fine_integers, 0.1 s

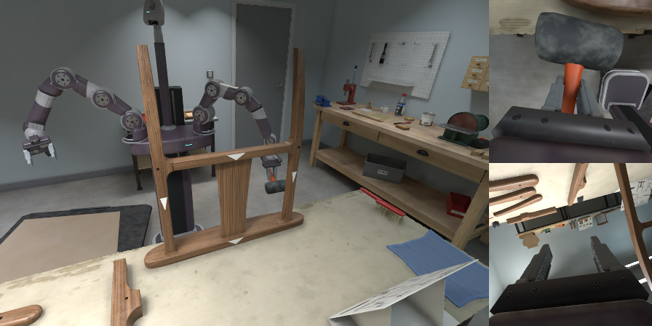R 259 -549 1125, 90 24 -37, -21 97 13, 70. L 350 497 884, 14 5 -99, -16 -98 -8, 27. Base. Camera 1449 -170 1588, -82 37 -43, 40 92 3
25884,-54886,112491,-1258,19550,2634,7023,35032,49746,88441,-30590,2494,-2019,2650,0,0,0

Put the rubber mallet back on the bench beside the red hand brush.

25872,-54880,112495,-1236,19550,2639,7023,35557,55902,86869,-30756,-261,-4227,25,0,-16,3
